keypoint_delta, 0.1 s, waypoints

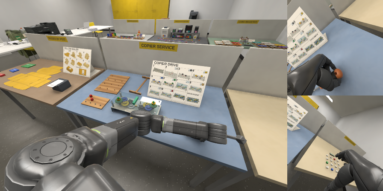R 566 375 -16, 24 91 35, 51 -42 75, 96, tips 15 -12 123, 21 106 124, 4 106 125, -13 107 122, -28 104 102. L 315 575 318, -1 100 0, -32 0 -95, 13, tips 15 -25 124, 15 -63 125, 7 -43 70, -10 -40 62, -21 -39 56. Base. Head 37 38. Camera 597, -2 64 77, 100 2 0

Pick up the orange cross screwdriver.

R498500499503500502502498502t500500500r500500500 L499499500505501512497500487t500496499i501504499m500500499r500499498l500499499 B500500499 E498501
